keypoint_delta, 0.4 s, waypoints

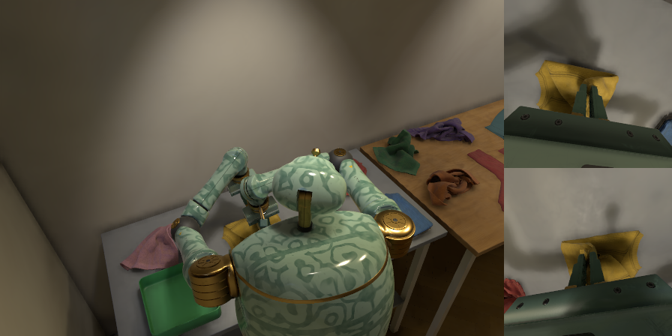R -11 1031 899, 13 99 5, -91 14 -38, 9. L -76 1029 1041, 12 99 6, 91 -14 39, 7. Base. Camera 1152, -4 64 77, 100 6 0

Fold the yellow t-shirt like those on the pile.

R474515489506498503515499506 L475516489506498503515499507 B500500500
